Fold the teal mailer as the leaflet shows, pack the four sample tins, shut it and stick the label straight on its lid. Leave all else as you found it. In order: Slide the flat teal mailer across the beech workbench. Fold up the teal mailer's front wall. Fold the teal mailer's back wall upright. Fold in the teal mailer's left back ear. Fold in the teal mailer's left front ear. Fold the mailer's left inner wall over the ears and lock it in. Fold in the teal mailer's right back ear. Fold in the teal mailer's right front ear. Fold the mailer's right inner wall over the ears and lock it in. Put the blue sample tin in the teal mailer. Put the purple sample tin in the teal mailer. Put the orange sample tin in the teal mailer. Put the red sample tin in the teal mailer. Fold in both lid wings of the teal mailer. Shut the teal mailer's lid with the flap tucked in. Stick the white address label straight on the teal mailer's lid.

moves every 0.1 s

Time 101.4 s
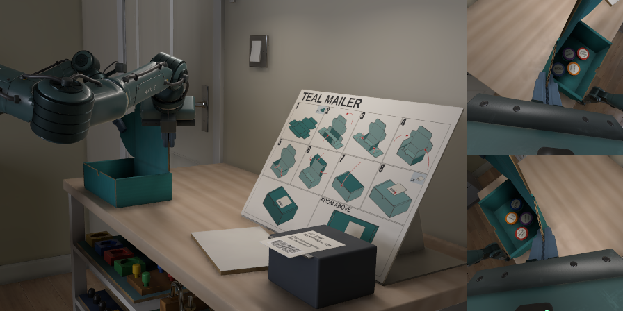C510 R463551571495577563600501507002e435520468 L430551625554577466448499415002e331537638

R494500501500519501500 L498500495500482500500
R494500501500519501500e499497492 L498500494500482500500e492504500
R493500501500519501500 L498500494500482500500
R494500502500519501500 L499501494500482501500
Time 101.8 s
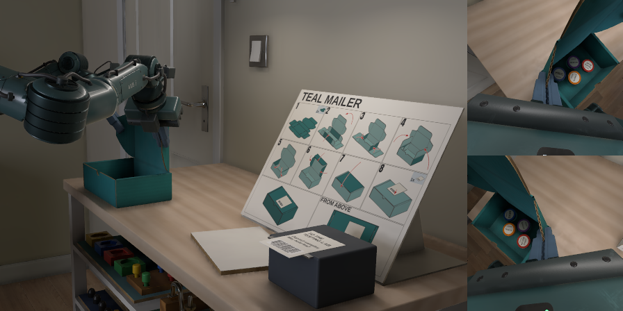C510 R460551571514577562598500478002e434520464 L429551623561577482473499404002e327540638

R494500502500519501500 L500501494500482501500
R494500503500519501500 L500501494500482500500
R494500503500519501500 L499501494500483500500
R494501504500519501500 L500501494500483500500
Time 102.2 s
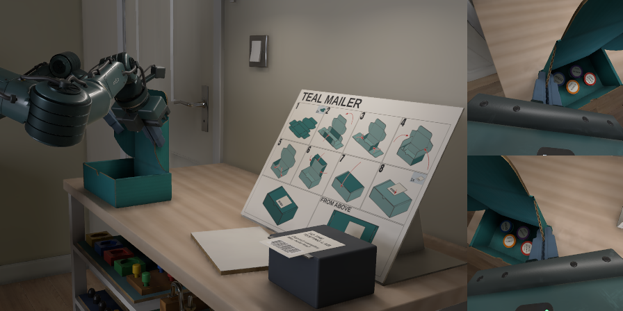C510 R458551572532577555587500450002e434521467 L428551620563577500501499400002e328542635

R495501504500519500500 L501501494501482500500
R495501504501518500500 L501501494501482500500
R494502503502518499500 L501501494500483499500
R493502503503518498500 L501501494500483499500
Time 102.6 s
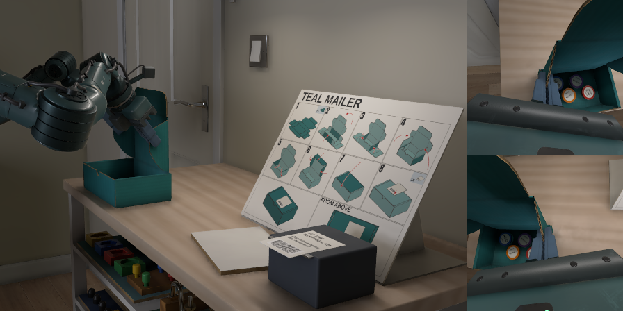C510 R456551573547576545569500428002e434525475 L429551618562576518528500404002e333545631

R493504503504517496500 L500502494501483497500
R493505502506516493500 L499503493502484495500
R492507501508514491500e494513508 L498504492502485494500
R492508499509511489500 L498505492502485494500
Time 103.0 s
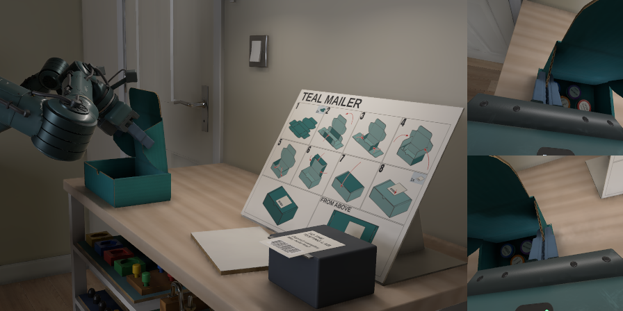C510 R452552574564567537549501413002e432530481 L428552615562569538551501414002e335549625

R493510498510507486500 L497506493502488492500
R493512497510504484500 L495508493504492489500
R493514496510501484500 L494509494506496488500
R494515496509499484500 L494509495507498488500e481510500
